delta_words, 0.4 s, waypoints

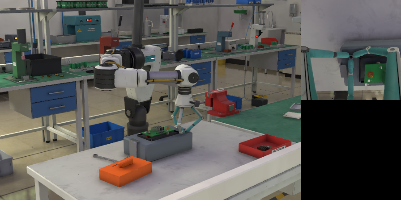R 149 613 1829, 1 100 1, -99 1 -14, 13, tips 0 -12 167, 11 7 167, -11 6 167. Base. Camera 671, 0 23 97, 100 1 0

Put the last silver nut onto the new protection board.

R left 1 down 2 tipaway 0 close 13t500503499i495497498m505498498 B500500500
